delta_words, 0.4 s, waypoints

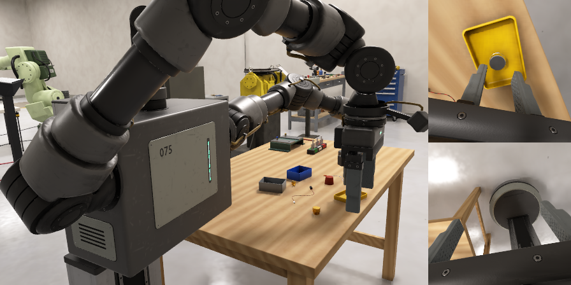R 243 237 579, 0 100 0, -54 0 -84, 110. L 494 491 1284, 0 100 0, 16 0 -99, 36. Base. Camera 553, -1 23 97, 100 4 0

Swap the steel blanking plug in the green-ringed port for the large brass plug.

R near 1 tipaway 0 L left 42 up 46 near 33 open 11 B500500500
